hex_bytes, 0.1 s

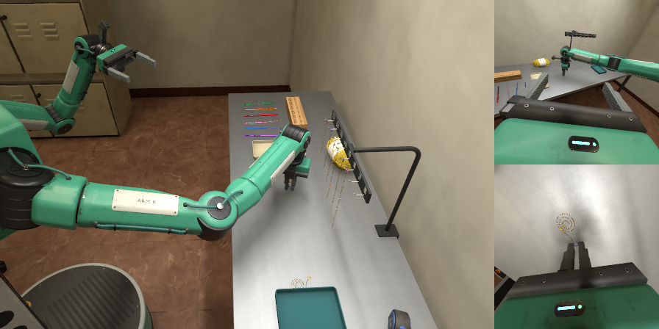R 148 845 842, 1 100 1, 96 0 -27, 9. L -336 509 1019, 86 17 -48, -49 1 -87, 110. Camera 865, 0 66 75, 100 0 0

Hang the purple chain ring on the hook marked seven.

7E37E874580186285AEBA800800800800800800000
